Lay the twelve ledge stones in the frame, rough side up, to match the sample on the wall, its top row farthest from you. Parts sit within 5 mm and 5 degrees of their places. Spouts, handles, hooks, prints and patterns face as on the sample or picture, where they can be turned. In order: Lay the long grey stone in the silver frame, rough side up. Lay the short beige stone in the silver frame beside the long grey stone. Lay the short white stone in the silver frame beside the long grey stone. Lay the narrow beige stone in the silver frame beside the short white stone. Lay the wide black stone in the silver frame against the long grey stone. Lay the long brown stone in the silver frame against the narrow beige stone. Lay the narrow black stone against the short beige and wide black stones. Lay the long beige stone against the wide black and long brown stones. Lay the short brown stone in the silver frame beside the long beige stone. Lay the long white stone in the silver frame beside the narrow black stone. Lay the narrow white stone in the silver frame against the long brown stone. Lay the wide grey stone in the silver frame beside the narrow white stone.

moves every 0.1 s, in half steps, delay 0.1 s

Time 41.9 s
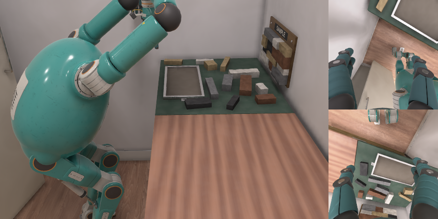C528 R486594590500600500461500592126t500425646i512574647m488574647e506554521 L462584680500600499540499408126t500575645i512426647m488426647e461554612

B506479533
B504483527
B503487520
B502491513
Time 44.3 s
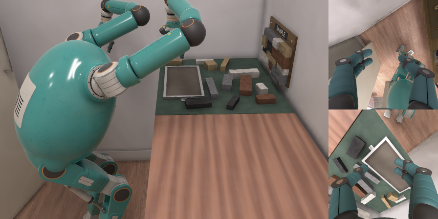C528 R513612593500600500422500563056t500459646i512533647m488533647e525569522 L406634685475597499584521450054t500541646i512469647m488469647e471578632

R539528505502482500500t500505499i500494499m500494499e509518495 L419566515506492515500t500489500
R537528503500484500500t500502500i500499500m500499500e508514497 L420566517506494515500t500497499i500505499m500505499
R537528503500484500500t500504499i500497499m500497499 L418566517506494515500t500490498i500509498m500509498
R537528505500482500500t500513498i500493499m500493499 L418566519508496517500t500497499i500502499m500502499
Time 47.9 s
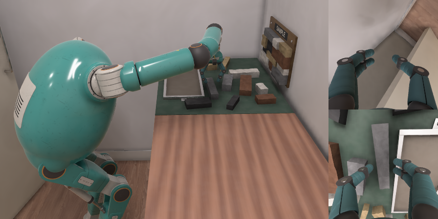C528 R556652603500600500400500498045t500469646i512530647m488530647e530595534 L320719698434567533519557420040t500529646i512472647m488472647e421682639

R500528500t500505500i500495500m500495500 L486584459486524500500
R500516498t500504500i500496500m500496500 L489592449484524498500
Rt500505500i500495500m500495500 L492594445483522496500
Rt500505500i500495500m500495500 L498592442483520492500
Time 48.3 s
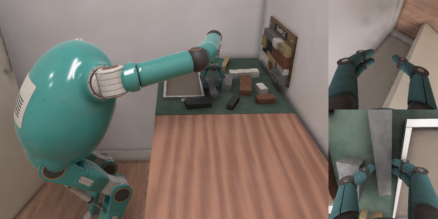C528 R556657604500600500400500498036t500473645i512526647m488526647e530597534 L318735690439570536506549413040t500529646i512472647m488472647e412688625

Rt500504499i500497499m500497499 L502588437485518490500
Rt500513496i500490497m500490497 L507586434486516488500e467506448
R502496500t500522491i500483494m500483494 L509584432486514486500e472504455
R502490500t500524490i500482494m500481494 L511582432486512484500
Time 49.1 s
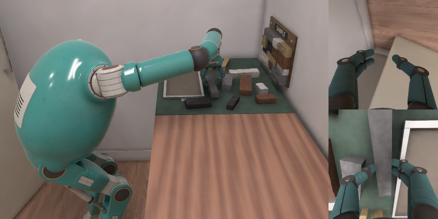C528 R556653604500600500400500499031t500476645i512524646m488524646e530595534 L321773661461588529494529405040t500529646i512472647m488472647e397691602

R451446495 L518568421485502480500
R436458492500502500500 L519564419485500480500
R420476489e503480477 L521562414483500478500
R412488490500502500500e501480480 L521560414483498478500
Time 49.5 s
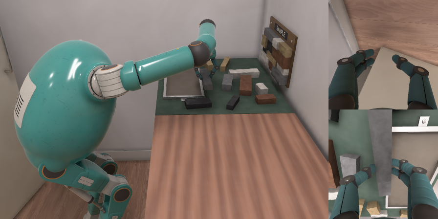C528 R547643603500600500400500499031t500476645i512524646m488524646e530590530 L326788643476595519496519402040t500529646i512472647m488472647e391691598

R406496491500502502500e502490484 L518552423485498480500
R408498488498504502500e500492488 L517542433485496482500
R418500489e499494496 L513528448488496487500
R428502492e498494502 L507520463493498491500
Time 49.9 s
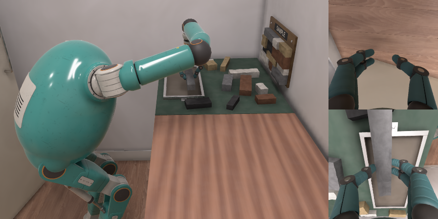C528 R527642601500600500400500501031t500476645i512524646m488524646e530587527 L330799626490599508500508400040t500529646i512472647m488472647e384690597

R447500495e498492500 L504510481
R463500497500502500500 L501504496498500498500
R482498498
R494496499500500502500 L500500500
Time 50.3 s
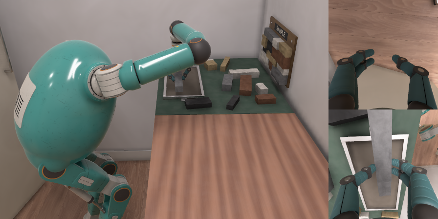C528 R514643600500600500400500502031t500476645i512524646m488524646e530586527 L331802621494600504501504400040t500529646i512472647m488472647e381690597

hold
hold
hold
hold
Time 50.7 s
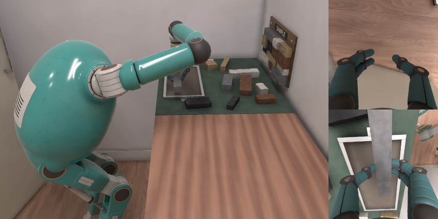C528 R514643599499600500400499502031t500476645i512524646m488524646e530586527 L331802621494600504501504400040t500529646i512472647m488472647e381690597

hold
L498500498
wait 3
B502502500
B509507500
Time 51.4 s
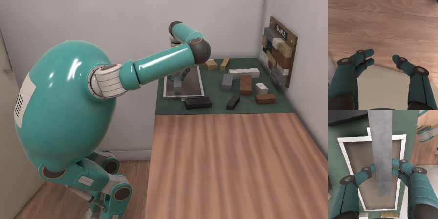C528 R514643600500600500400500502031t500476645i512524646m488524646e530586527 L331802621494600504501504400040t500529646i512472647m488472647e381690597

B518513499
B527520499
B535526498
B541530498
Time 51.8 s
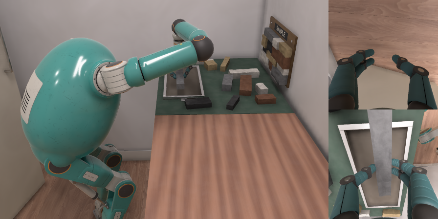C528 R518643609500600500400500502031t500476645i512524646m488524646e534586534 L336802631494600504501504400040t500529646i512472647m488472647e385690605

B544532498
B545533498
B545532498
B542530499
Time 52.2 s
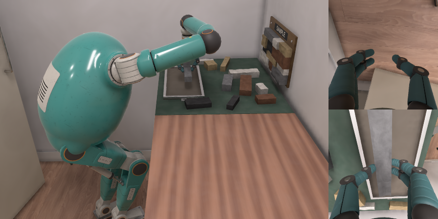C528 R531643633500600500400500503031t500476645i512524646m488524646e546586560 L348802655494600504500504400040t500529646i512472647m488472647e398690632

B537527499
B529522499
B521516499
B512509499
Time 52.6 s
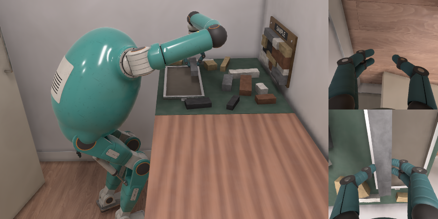C528 R538644647499600500400499503031t500476645i512524646m488524646e552586573 L355802670494600504500504400040t500529646i512472647m488472647e404690645

hold
hold
hold
hold
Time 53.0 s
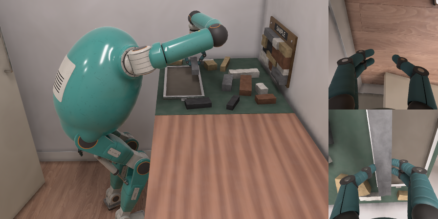C528 R538643648500600500400500503031t500476645i512524646m488524646e554586576 L356802672494600504500504400040t500529646i512472647m488472647e406690648

hold
hold
hold
R498514518500500498500
R499532534
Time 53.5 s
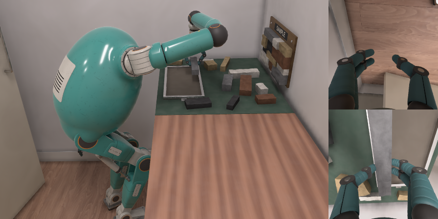C528 R539644649500600500400500504031t500476645i512524646m488524646e554587577 L356802672494600504500504400040t500529646i512472647m488472647e406690648

R498538529500500498500
R498532512
R499524504
R501522504t500518493i500485495m500485495
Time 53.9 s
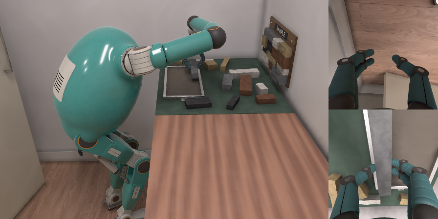C528 R538652654501600500400501504031t500476645i512524646m488524646e554592582 L356802672494600504500504400040t500529646i512472647m488472647e406690648

R505516505t500506498i500495499m500495499
R507510507t500499500i500501500m500501500
R507500505t500498500i500502500m500502500
Rt500497500i500503500m500503500
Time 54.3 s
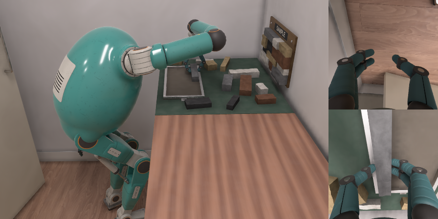C528 R539656655501600500400501503034t500474645i512525647m488525647e554593582 L356802672494600504500504400040t500529646i512472647m488472647e406690648

Rt500497500i500503500m500503500
R500502500
Rt500498500
Ri500501500
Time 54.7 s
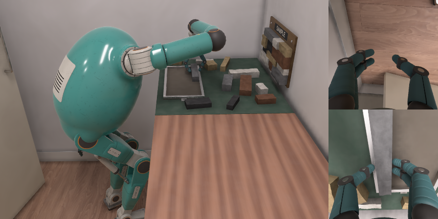C528 R540656655501600500400501503040t500472645i512528647m488528647e554593583 L356802672494600504500504400040t500529646i512472647m488472647e406690648

Rt500499500
hold
R500496500
R500470500
R500448502t500496500i500504500m500504500e494470501
R507456505500510500500t500487500i500513500m500513500e494472501
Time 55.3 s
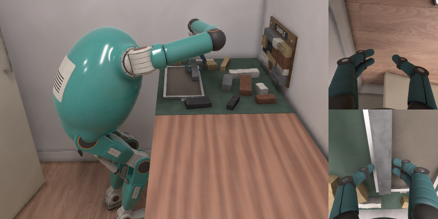C528 R540653655501600500400501503041t500470645i512529647m488528647e553592583 L356802672494600504500504400040t500529646i512472647m488472647e406690648

R514476512500522500500t500480500i500520500m500520500e493484511
R523490521500534500500
R530494528500546500500
R537496535500558500500
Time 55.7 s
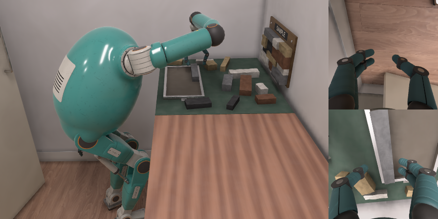C528 R543647658501600500402501519075t500454646i512545647m488545647e552588584 L356802672494600504500504400040t500529646i512472647m488472647e406690648

R542496541500564500500
R542498543500566500500e481496541
R542500543502566500500
R542500543502568500500
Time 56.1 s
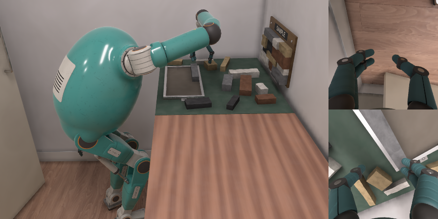C528 R552646667500600499425501566082t500450645i512549647m488549647e548589595 L356802672494600504500504400040t500529646i512472647m488472647e406690648

R544502540500566500500
R539504537500560500500
R533504532502552498500
R525504523502540498500
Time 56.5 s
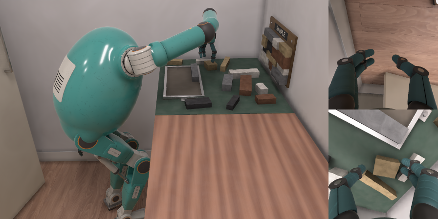C528 R560646675499600499459500591082t500450645i512549647m488549647e544591603 L356802672494600504500504400040t500529646i512472647m488472647e406690648

R518502516500526498500
R509502509500514500500
hold
hold
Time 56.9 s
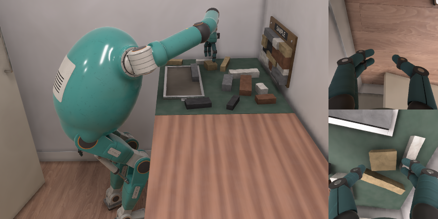C528 R564647679500600500480500598082t500450645i512549647m488549647e540592608 L356802672494600504500504400040t500529646i512472647m488472647e406690648

hold
R502510500
R502522498500498498500t500502500
R502532498t500506500i500497500m500497500
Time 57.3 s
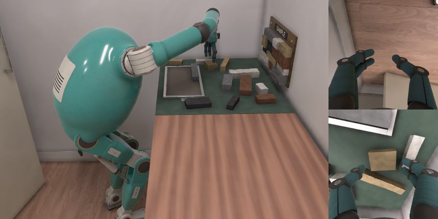C528 R565649679500600500480500598082t500450645i512549647m488549647e541593608 L356802672494600504500504400040t500529646i512472647m488472647e406690648

R502534498t500505500e504508499
R500528500t500504500i500495500m500495500
R498516500i500495500m500495500
Ri500495500m500495500
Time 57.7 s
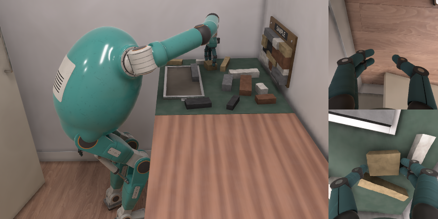C528 R565655678501600500480500598073t500455645i512545647m488545647e541595608 L356802672494600504500504400040t500529646i512472647m488472647e406690648

Rt500502500i500495500m500495500
Rt500505500i500499500m500499500
Rt500506500i500496500m500496500
Rt500516498i500488499m500488499
Rt500525495i500480497m500480497
R500496500t500526495i500479497m500479497
R500488500t500528494i500478496m500478496
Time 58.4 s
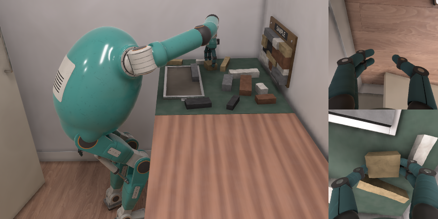C528 R565655678501600500480500598067t500458645i512542647m488542647e541595607 L356802672494600504500504400040t500529646i512472647m488472647e406690648

R500472500
R498458500
R483446496500504500500
R466446490500506500500
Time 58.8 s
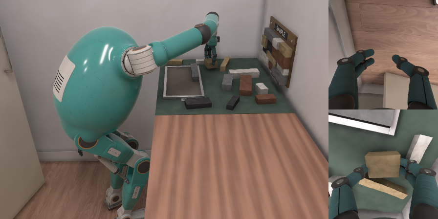C528 R564649678501600500480500598067t500458645i512541647m488541646e541591607 L356802672494600504500504400040t500529646i512472647m488472647e406690648

R446454487500510500500
R427466482500514500500
R410480476500516500500e514470466
R401494473500518502500e510474472
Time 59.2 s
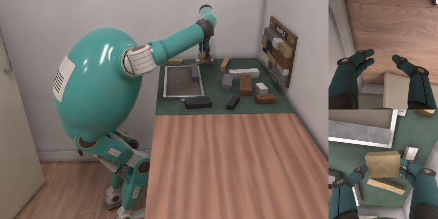C528 R553641676501600500487500599067t500458645i512541647m488541646e543587602 L356802672494600504500504400040t500529646i512472647m488472647e406690648

R406508476498518502500e506486481
R419516481498516502500e503496492
R439518484500512502500e501496496
R458512490500508502500
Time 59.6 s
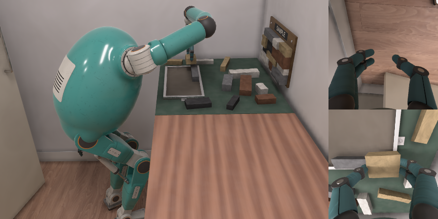C528 R533643671501600500500500600067t500458645i512541647m488541646e545583598 L356802672494600504500504400040t500529646i512472647m488472647e406690648

R477504495
hold
hold
hold
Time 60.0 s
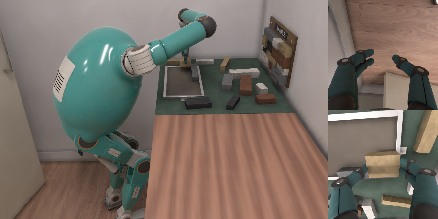C528 R528645670500600500503500600067t500458645i512541647m488541646e545583597 L356802672494600504500504400040t500529646i512472647m488472647e406690648

R500504500
R498510500500500498500
R498514500
R500516500
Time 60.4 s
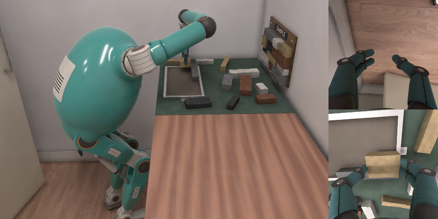C528 R528646670500600500503500600067t500458645i512541647m488541646e545583597 L356802672494600504500504400040t500529646i512472647m488472647e406690648

R504526499
R506536503502500500500t500521497i500484498m500483498
R507530505t500507500i500494500m500494500
R505514507t500499500i500501500m500501500
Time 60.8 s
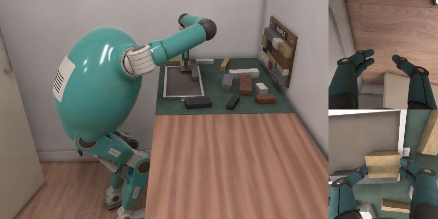C528 R528652670501600500503500600067t500458645i512541647m488541646e546587598 L356802672494600504500504400040t500529646i512472647m488472647e406690648

R503502506t500498500i500502500m500502500
Rt500497500i500503500m500503500
Rt500497500i500505500m500505500
Rt500497500i500504500m500504500
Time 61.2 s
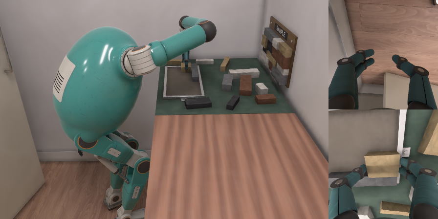C528 R529654671501600501503499600073t500454645i512544647m488544647e546588598 L356802672494600504500504400040t500529646i512472647m488472647e406690648

hold
Rt500499500
hold
hold
R500476500
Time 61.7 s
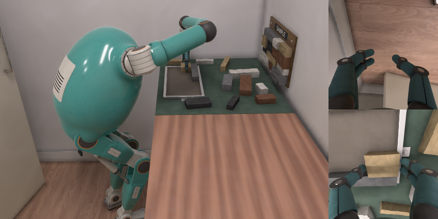C528 R529654671501600501503499600078t500452645i512547647m488547647e546588598 L356802672494600504500504400040t500529646i512472647m488472647e406690648

R502454498500498500500t500504500i500496500m500496500
R511460490500486500500t500512500i500488500m500488500
R523482479500474500500e509486477
R540492464500468500500t500511500i500488500m500488500
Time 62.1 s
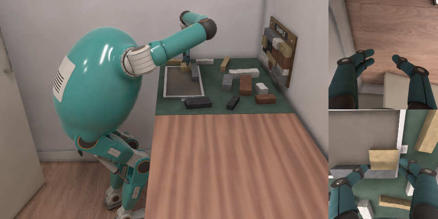C528 R531647669501600501493499600061t500461646i512538647m488538647e546585595 L356802672494600504500504400040t500529646i512472647m488472647e406690648

R552494453500464500500t500502500i500498500m500498500
R565496443498462500500t500510498i500492499m500492499
R572494436500462500500t500502500i500499500m500499500
R576494433500460500500t500510498i500492499m500492499
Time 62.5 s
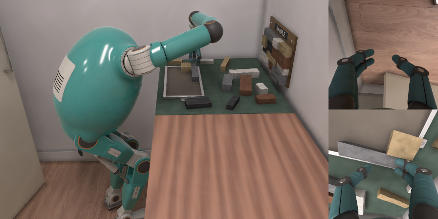C528 R545646656500600501466499594046t500469645i512531646m488531646e552586582 L356802672494600504500504400040t500529646i512472647m488472647e406690648

R577494431500460500500t500500501i500499500m500499500e517500431
R575496431500460500500t500507499i500494499m500494499
R576496433500460500500t500497501i500501500m500501500
R576498433498460498500
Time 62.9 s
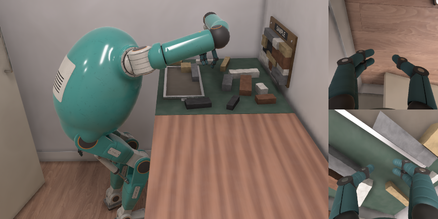C528 R562645641500600501439499579038t500473645i512528646m488528646e555587566 L356802672494600504500504400040t500529646i512472647m488472647e406690648

R576498433500462498500i500502501m500502501
R576500433500462500500e501502445
R576502433500460500500
R576500433500460500500
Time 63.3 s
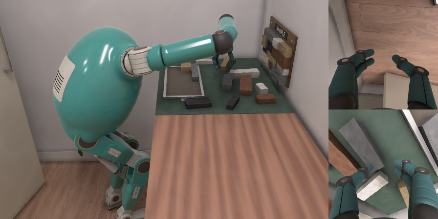C528 R576645628500600501421499562044t500469645i512530647m488530647e556588557 L356802672495600504500504400040t500529646i512472647m488472647e406690648

R576504433500460498500
R576504433500460498500
R576504433500460498500e499506476
R576504433500460498500e497500480
